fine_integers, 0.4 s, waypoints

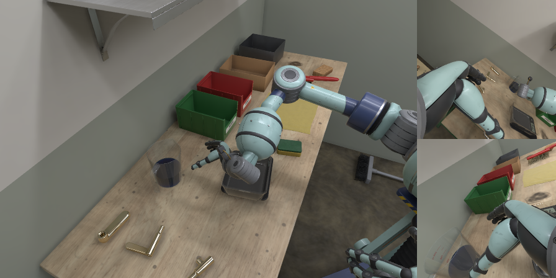R 570 -477 160, 68 -52 -52, -64 -77 -8, 96, tips 15 -12 123, 21 106 124, 4 106 125, -13 107 122. L 390 33 375, -9 -85 -52, -99 2 14, 96, tips 15 12 123, 21 -106 124, 4 -106 125, -13 -107 122. Camera 729 170 835, -20 -71 -67, -95 30 -3
57031,-47674,16037,23529,-9136,13697,9600,1482,-1234,12295,2108,10554,12395,398,10642,12535,-1259,10695,12185,39048,3289,37489,16048,-15232,7576,9600,1503,1196,12309,2112,-10563,12425,395,-10616,12531,-1256,-10692,12154

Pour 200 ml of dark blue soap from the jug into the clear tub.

60973,-49840,11129,23248,-7689,14260,9600,1492,-1204,12351,2103,10535,12418,401,10589,12526,-1254,10692,12189,39065,3284,37477,16037,-15236,7579,9600,1503,1196,12309,2112,-10563,12425,395,-10616,12531,-1256,-10692,12153
